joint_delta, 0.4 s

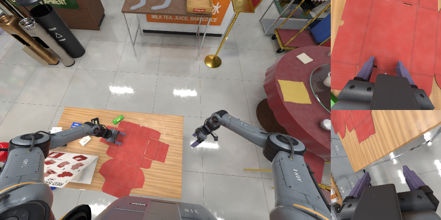R joints 54 36 -101 71 -59 17 50, 332 -198 898, -43 39 -82, 82 -22 -53, 94. L joints 42 53 -107 65 -26 26 3, 294 368 820, -10 -50 -86, -98 19 0, 64. Torso joints 662. Base. Head 6 69. Camera 216 5 1769, 36 4 -93, 10 -100 0

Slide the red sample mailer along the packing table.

R501501500502499500500500 L497496499494504494499475 B500500500
